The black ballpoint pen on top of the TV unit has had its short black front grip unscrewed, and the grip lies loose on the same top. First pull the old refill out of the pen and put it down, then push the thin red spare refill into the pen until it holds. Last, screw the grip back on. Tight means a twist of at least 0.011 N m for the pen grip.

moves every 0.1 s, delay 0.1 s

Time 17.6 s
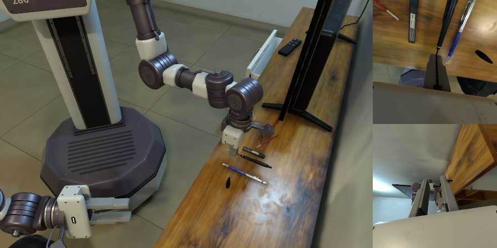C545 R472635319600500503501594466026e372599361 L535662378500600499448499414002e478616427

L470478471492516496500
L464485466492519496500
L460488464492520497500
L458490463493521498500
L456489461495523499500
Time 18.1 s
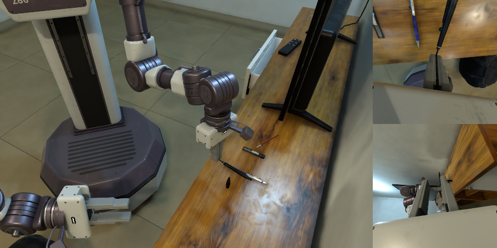C545 R472635319600500503501594466026e372599361 L518653362504599485425493435002e468617424

L457489463496522498500
L458490464495521497500
L458490464494521496500
L458489463494521496500
L459489464494520495500
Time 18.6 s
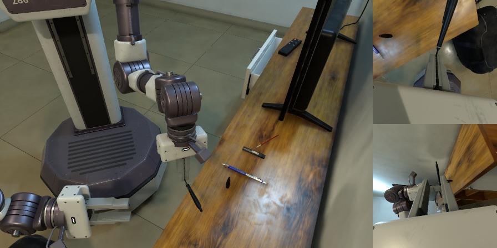C545 R472635319600500503501594466026e372599361 L495647342502597476405494470002e460615418

L464490467494518495500
L472492475495515496500
L481494483496510498500
L490497492498505499500
hold
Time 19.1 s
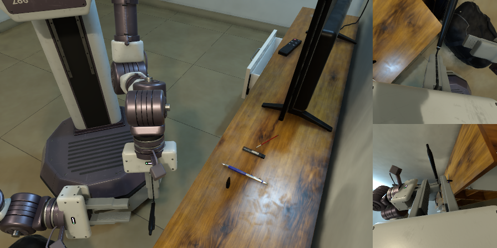C545 R472635319600500503501594466026e372599361 L480644329501595467400500497002e458614414

hold
hold
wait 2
R500499500 L501499501
hold
hold
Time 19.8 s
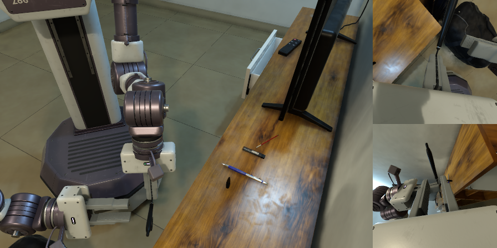C545 R472635319600500503501594466026e372599360 L480644329501595467400500497002e458614414

L500499500
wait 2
R505498501
R511498501
R520498502
R526500503
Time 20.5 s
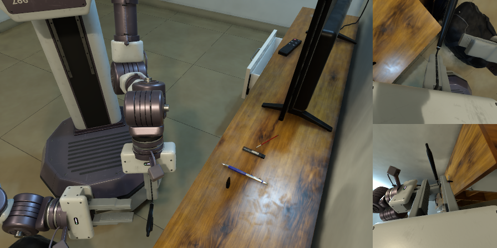C545 R474634319600500503501594466026e375598359 L480643328501595467400500497002e458614414

R526499502
R520499501
R511499501
R505499502
hold
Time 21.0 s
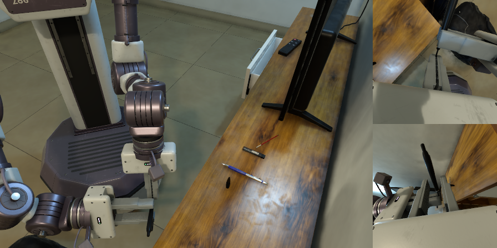C545 R486635319600500503501594466026e387591356 L480644328501595467400500497002e458614414

R500498501
hold
hold
R499498502500500500474
hold
hold
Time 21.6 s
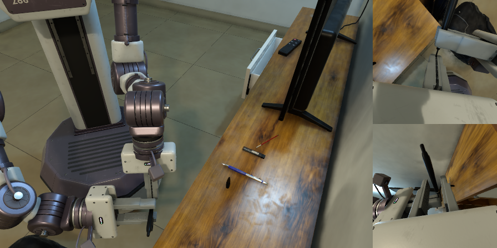C545 R486635319600500503501594466026e387591356 L480644328501595467400500497002e458614414

hold
hold
hold
hold
hold
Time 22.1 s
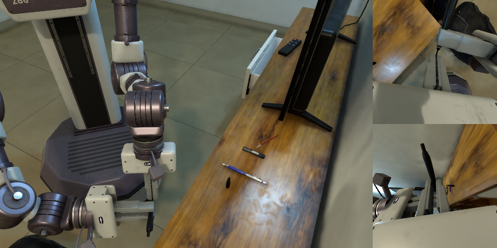C545 R486635319600500503501594466008e387591356 L480644328501595467400500497002e458614414

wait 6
L500499501
L500500502
L500500504
L499502509
L499504514
L499506520
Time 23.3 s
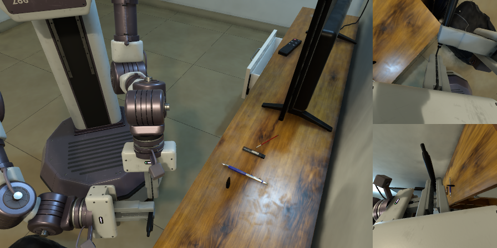C545 R486635319600500503501594466008e387591356 L480644330501595467400500497002e457614415

L499507524
L498509526
L499510527
R499499501 L503510525501498501500
L509509520503496501500
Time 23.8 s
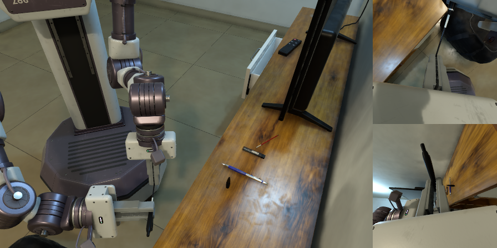C545 R486635319600500503501594466008e387591356 L480649344501594467400500497002e450617428

L521509509506492502500
L535510499509488503500
L546511491511483504500
L551511488512481503500
L548511489513483502500
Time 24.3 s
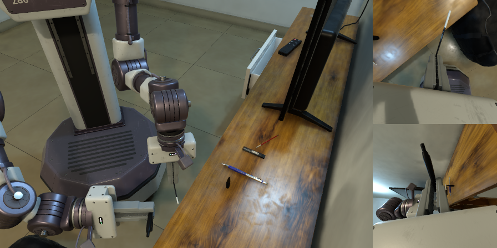C545 R486635319600500503501594466008e387591356 L496655344501598482403497475002e465615418

L540512492513485502500
L528518496511489502500
L516524498507494501500
L506524499503498500500
L501519500
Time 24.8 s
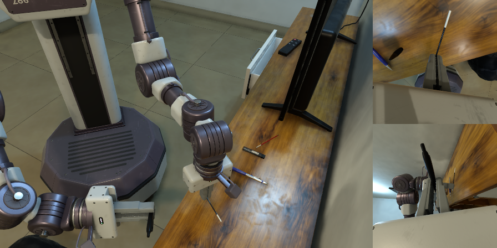C545 R486635319600500503501594466008e387591356 L512664341499600501410500456002e479610408

L499513501
L499507501
hold
L499500500
hold
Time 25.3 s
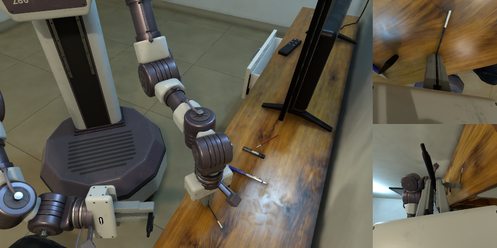C545 R486635319600500503501594466008e387591356 L513671341500600501410500456002e480610408

hold
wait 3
R498497502 L498498500
hold
hold
hold
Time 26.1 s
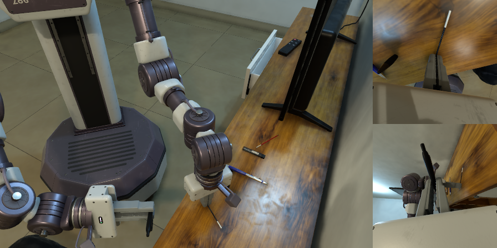C545 R486635319600500503501594466008e387591357 L512670341500600501410500456002e480610408

L500499501500500500510
L500499501500500500504
hold
hold
L499499500
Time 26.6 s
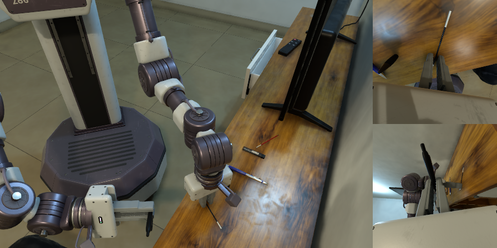C545 R486635319600500503501594466008e387591357 L512671341500600501410500456010e480610408

L499497500
L499494500
L499485501
L500476502500500500534
L505470505500503498500
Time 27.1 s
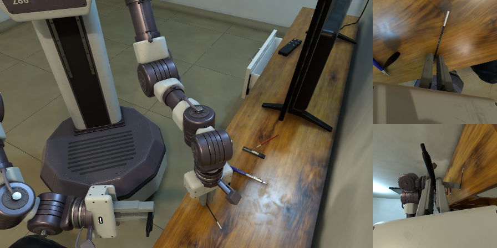C545 R486635319600500503501594466008e387591357 L512665341500600501410500456011e479610408

L512469511500508496500
L524475523501517492500
L534481532502524488500
L541487539504528487500
L543489541507530487500
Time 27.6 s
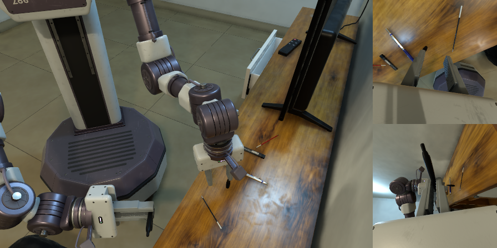C545 R486635319600500503501594466008e387591357 L526653354516599501402516488044e483612417

L541492540511529490500
L538494539514527492500
L539497542517527495500
L538500544520527497500
L540501545521527499500
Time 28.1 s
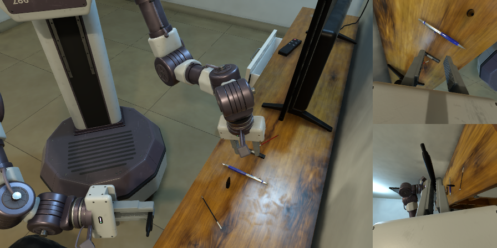C545 R486635319600500503501594466008e387591357 L546651373530595511411524538044e491613427

L541503545521527499500
L538505541520526499500
L536506538518524499500
L527504529513518499500
L518502520508512499500
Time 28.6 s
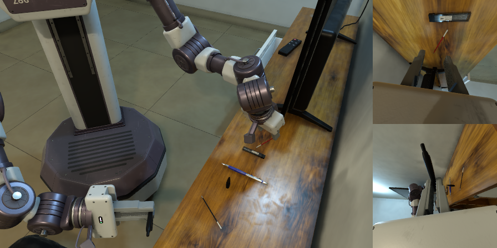C545 R486635319600500503501594466008e387591357 L568654395543586528441503581044e506607440

L509501511504507500500
hold
hold
hold
hold
L502504503500499499468
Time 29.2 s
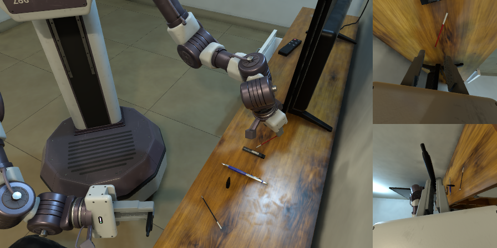C545 R486635319600500503501594466008e387591357 L570655398544585528447500585044e508606442

L505510505
L509519507
L509524507
L507523506
L503518503
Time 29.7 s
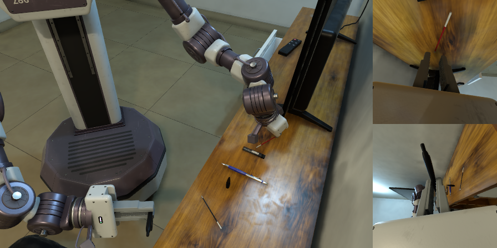C545 R486635319600500503501594466008e387591357 L574663400545585529446500584017e513603446

L500511501
L499505501500500500488
L499501501
L500500501
hold
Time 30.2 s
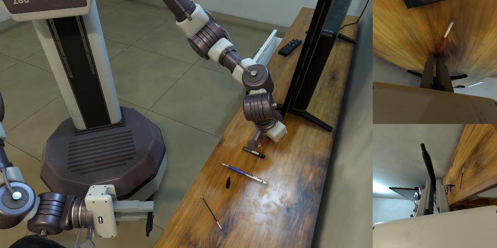C545 R486635319600500503501594466008e387591357 L575669401545585529446500584005e516601446

L500500500
hold
hold
hold
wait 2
L498494501
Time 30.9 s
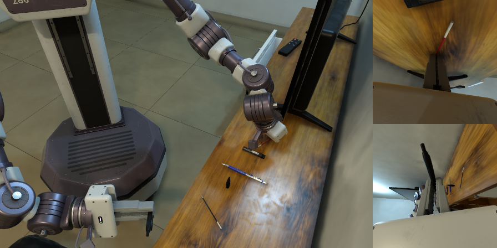C545 R486635319600500503501594466008e387591357 L575669401545585529446500584002e516601446

L496486501
L492474500499499500500
L486468498498498501500
L475473491494495501500
L464482481490491502500
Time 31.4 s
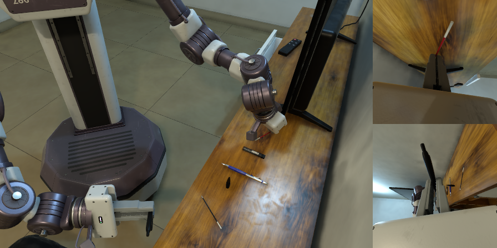C545 R486634319600500503501594466008e387591357 L571658401543586527444502583002e510605446

L454491472487488503500
L447496466484486504500
L445499464483485504500
L446501464483485505500
L446502464484485506500
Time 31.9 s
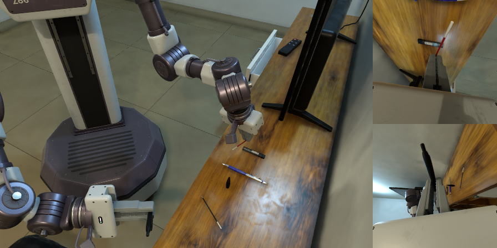C545 R486635319600500503501594466008e387591357 L542656383531594510424519562002e485616435

L445502464484485507500
L445502464485485508500
L447503465485486508500
L448504465486486508500
L448505466486485509500
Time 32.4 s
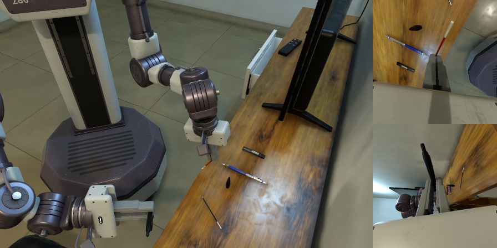C545 R486635319600500503501594466008e387591357 L516657366519598492409521536002e470618431

L448505466487485510500
L448505466487486511500
R499498502497500500500 L449505466488486511500
R499497502493500500500 L452505468489487510500
R499496503485500499500 L461501472491490508500
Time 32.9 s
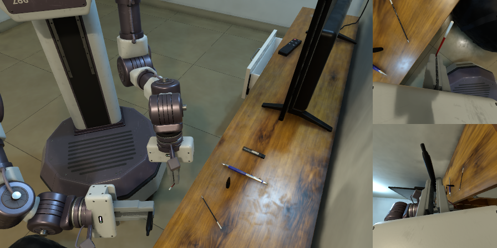C545 R486634319600500503501592462008e386592357 L487660346505596472400506504002e459618431

R499494504477500499500 L472497477493493506500
R499493505472500499500 L486492484496496504500
R499493504472500499500 L495489489
R499494503478500499500 L500490493
R499497502485500499500 L501494496
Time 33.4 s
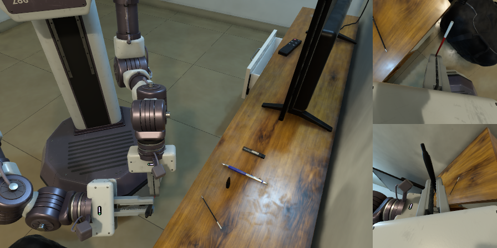C545 R486632321600500503502567426008e379597360 L479657338501594466400500497002e457618428

R499498502492500499500 L501496498
hold
hold
R500498501
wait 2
R500499501
L500500501
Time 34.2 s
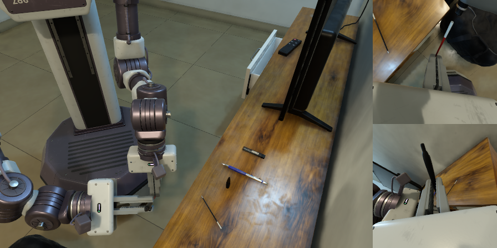C545 R486631321600500503502562421008e378598360 L480656337501594466400500497002e457617427

R500499500
hold
hold
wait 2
L499498499
hold
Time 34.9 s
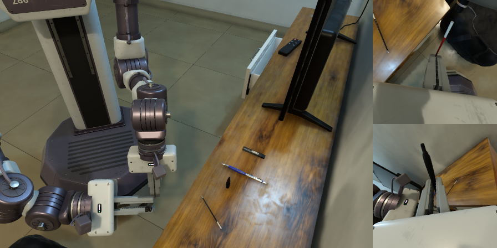C545 R486632321600500503503562421008e379597360 L480657338501594466400500497002e457617427

L500498498
hold
L500498499
hold
L499498500
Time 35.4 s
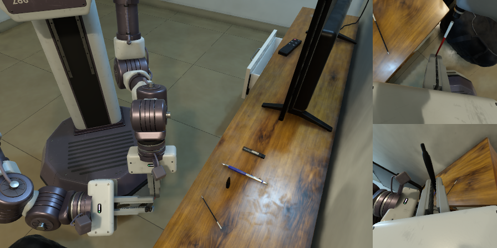C545 R486632321600500503503562421008e379597360 L480656337501594466400500497002e457617426

L499498499
L499496498
L500495497
L500495497
L500496498
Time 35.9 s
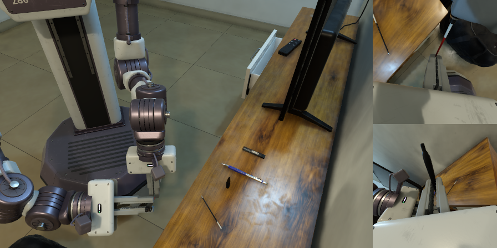C545 R486632321600500503503562421008e379597360 L480655335501594466400500497002e457617424

hold
hold
hold
L500495497
L500491493
L500487490
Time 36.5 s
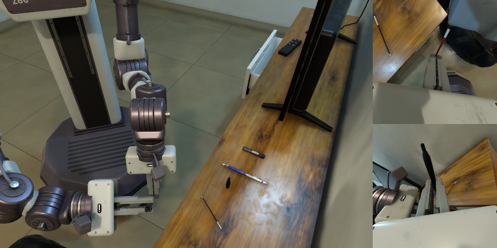C545 R486632321600500503503562421008e379597360 L480653334501594466400500497002e457617423

L500484489
L500483489
L500485490
L500490493
L500493495
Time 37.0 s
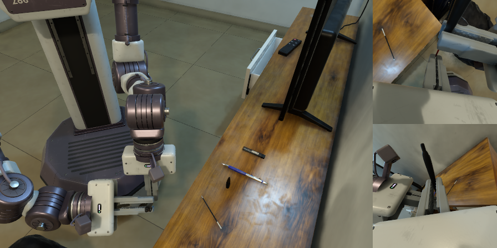C545 R486632321600500503503562421008e379597360 L480646328501594466400500497002e458614415

L500495497
L500496498
L500497499
hold
hold
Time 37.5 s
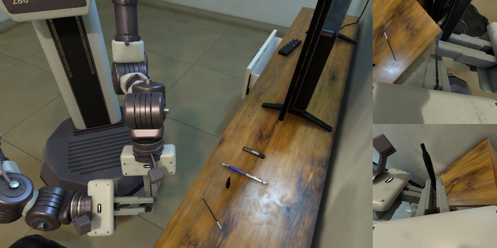C545 R486632321600500503502562422008e379597360 L480644327501594466400500497002e458614414

hold
L500499500500500499510
hold
L500499501500500500500
hold
hold
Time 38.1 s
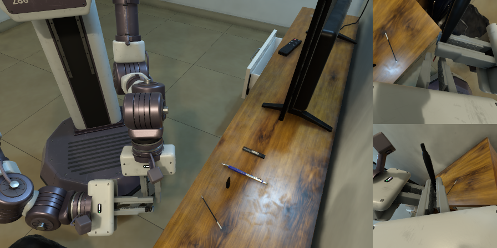C545 R486632321600500503503562422008e379597360 L480644327501594466400501497016e459614414

hold
L500497501
L500493503
R500499501 L503490507501498500518
R500501502 L510490512502496501500
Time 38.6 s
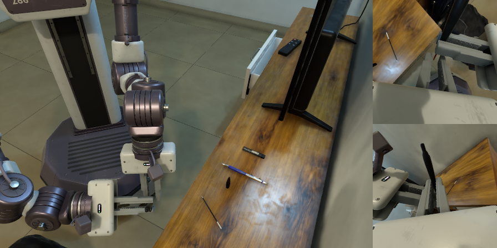C545 R486632321600500503503562422008e379597360 L480642328501594466400500497016e458614414

R500504502504500500500 L522495518504492503500
R499507502511500501500 L534502524507487504500e505498494
R499507501519500501500 L542508529509484504500e513499496
R499504501525500501500 L544511529508484504500
R500502501530500501500 L546512530507483503500
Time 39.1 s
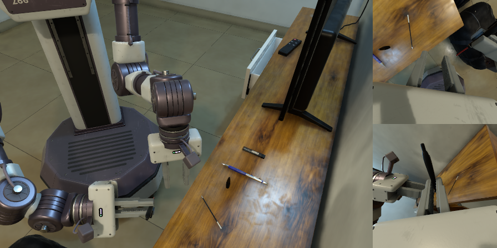C545 R486635321600500503502577436008e382596360 L496643339501597477403496477034e459613412

R500501502531500501500 L547513531507482502500
R499501502531500501500 L546515531508482501500
R499501502531500502500 L543515529510484502500
R499501501533500502500 L536513525511486502500
R500500501534500501500 L525508518509490502500
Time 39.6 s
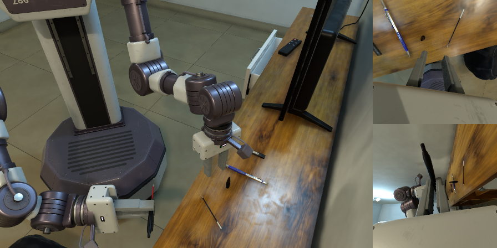C545 R486637321600500503500599488008e388591357 L520651354501600493415497447034e473614415

R499501501534500501500 L515504512506494501500
R498501502532500501500e501500500
R498500502532500501500 L500499502500499500500
R499501502532500501500e498503502
R499501501531500501500 L499500500
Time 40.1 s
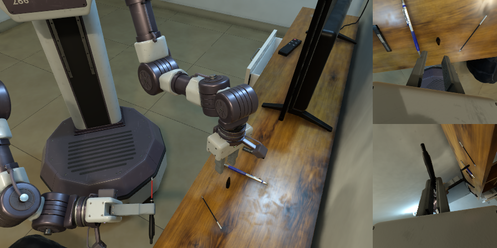C545 R486638321600500503499588548008e391589356 L526653358500600500420500441034e480612414

R499501502532500501500e500501502
R499500501528500501500e499501501
R499500502519500501500
R499499501510501501500
R499498501504500500500
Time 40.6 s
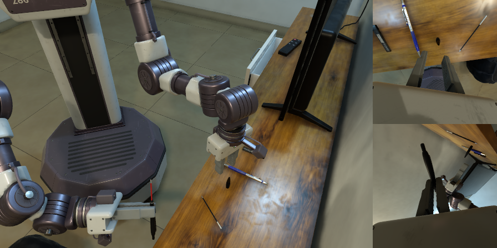C545 R486639322600500503497557582008e391589357 L526653358500600500420500441034e479612414

hold
hold
hold
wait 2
R498498502 L499498500
hold
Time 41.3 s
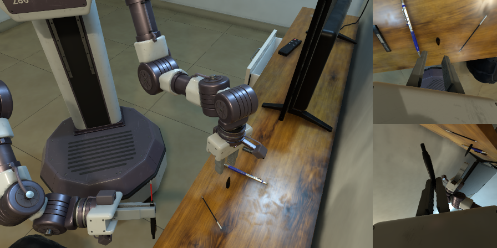C545 R486639322600500503497556583008e391589357 L526653358500600500420500441034e479612414

hold
hold
L502502496
L505506491
R498498501 L507512489
L506518489
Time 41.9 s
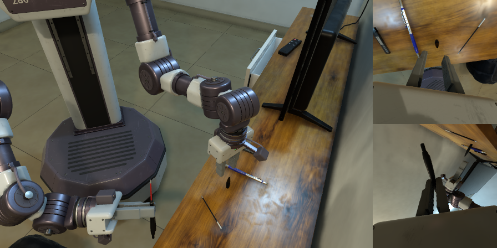C545 R486639322600500503497556583008e391589357 L526654356500600500420500441034e481611413

L504522493
L501523497
L499518500
L499512501
hold
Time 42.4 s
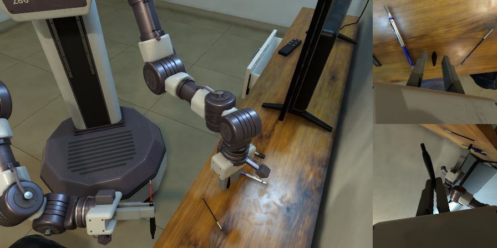C545 R486639322600500503497556583008e391589357 L528665353500600500420500441034e484611413

hold
L500499500
hold
hold
hold
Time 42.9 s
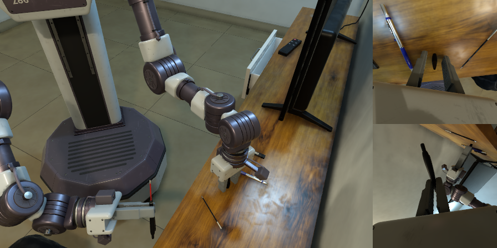C545 R486639322600500503497556583008e391589357 L528667353500600500420500441034e484611413

hold
hold
hold
hold
L499499500500500500475
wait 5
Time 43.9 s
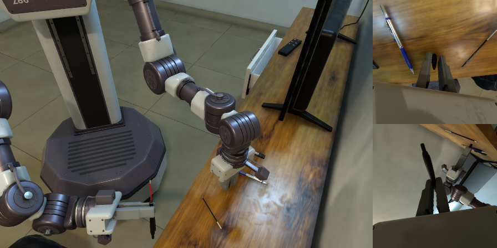C545 R486639322600500503497556583008e391589357 L528667353500600500420500441012e484611413

hold
L499498501500500500497
hold
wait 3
L500498500
L500496500e505499501
